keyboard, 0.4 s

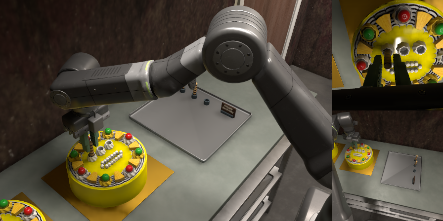R -176 678 664, 0 100 0, 64 0 77, 18. Base. Camera 813, 2 64 77, 100 -3 0

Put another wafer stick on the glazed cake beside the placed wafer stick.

> a1 r11 s1
